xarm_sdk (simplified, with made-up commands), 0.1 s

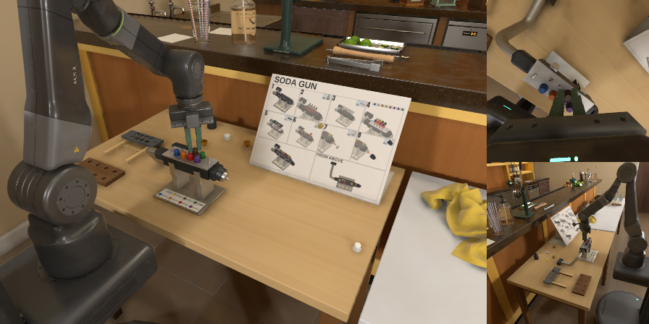R 437 -45 929, 0 0 -100, 71 -71 0, 13. Base. Camera -220 -609 1416, 72 44 -54, 51 -86 -2
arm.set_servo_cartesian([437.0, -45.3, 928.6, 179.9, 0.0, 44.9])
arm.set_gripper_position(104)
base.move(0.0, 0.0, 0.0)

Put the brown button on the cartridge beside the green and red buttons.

arm.set_servo_cartesian([436.7, -45.8, 924.2, 179.9, 0.0, 44.9])
arm.set_gripper_position(3)
base.move(0.0, -0.1, 0.0)
